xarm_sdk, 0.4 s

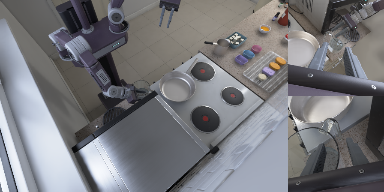R 542 45 117, 21 69 -69, 94 -35 -6, 45. L 365 336 396, 47 -70 -54, -78 -61 13, 35. Camera 951 -211 998, -41 25 -88, 60 80 -6
right.set_servo_cartesian([542.3, 44.7, 117.0, -174.8, -45.9, 65.9])
right.set_gripper_position(349)
left.set_servo_cartesian([365.2, 335.7, 396.0, 166.5, -56.5, -40.4])
left.set_gripper_position(267)

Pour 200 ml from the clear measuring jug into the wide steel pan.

right.set_servo_cartesian([536.2, 24.6, 137.5, -174.8, -45.9, 66.0])
left.set_servo_cartesian([378.8, 322.3, 377.7, 166.2, -57.2, -41.2])
